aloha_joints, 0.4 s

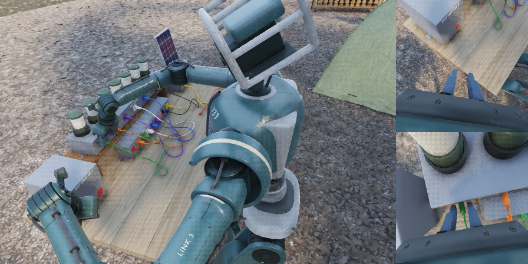R joints 89 13 -99 64 74 -69 57, 635 -60 145, 37 -1 -93, -2 -100 0, 25. L joints 82 83 -79 114 106 -70 -36, 417 310 222, 21 -42 -88, -91 -42 -1, 25. Torso joints 418. Base. Camera -23 609 813, 27 -75 -61, -95 -30 -5
[1.424, 1.450, -1.370, 1.993, 1.853, -1.221, -0.635, 0.23, 1.547, 0.218, -1.722, 1.115, 1.299, -1.200, 0.995, 0.22, 0.418, 0.000, 0.000, 0.000]

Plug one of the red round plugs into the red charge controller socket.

[1.424, 1.451, -1.370, 1.993, 1.853, -1.221, -0.635, 0.23, 1.562, 0.236, -1.716, 1.159, 1.298, -1.219, 1.016, 0.22, 0.418, 0.000, 0.000, 0.000]
